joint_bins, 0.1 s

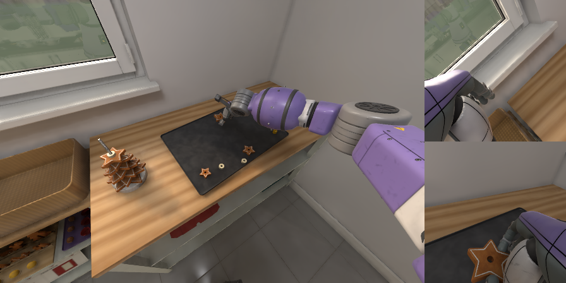R joints 95 33 -91 76 43 -50 96, 673 -125 84, 18 37 -91, 90 -44 1, 21, tips 17 21 107, 17 71 108, 6 44 65, -10 41 58. L joints 91 87 -41 105 80 -86 26, 441 447 345, 0 -1 -100, -99 -17 0, 96, tips 15 12 123, 21 -106 124, 4 -106 125, -13 -107 122. Torso joints 478. Base. Camera 142 -10 508, 68 -9 -73, -13 -99 0

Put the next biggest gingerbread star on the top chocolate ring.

130 127 130 136 134 127 119 17 128 129 128 128 128 128 128 128 128 128 128 128 128 128 128 128 128 128 128 255 128 128 128 128 128 128 128 128 128 128 128 128 128 128 128 128
